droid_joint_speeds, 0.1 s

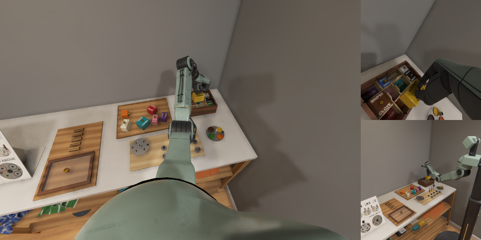R joints 22 52 64 -31 -95 52, 730 -372 188, 0 1 -100, 13 -99 -1, 0, tips 19 43 148, 22 69 149, 8 52 83, -13 43 76. Torso joints 631. Base. Head -19 52. Camera 101 -25 785, 59 -20 -78, -33 -95 0

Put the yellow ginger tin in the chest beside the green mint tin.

[0.10, 0.01, -0.34, -0.03, 0.23, 0.24, 1.00, 0.000, 0.000, 0.000, 0.000, 0.000, 0.000, 0.000, 0.000, 0.000, 0.000, 0.000, 0.000, 0.000, 0.000, 0.000, 0.00, 0.00, 0.00]
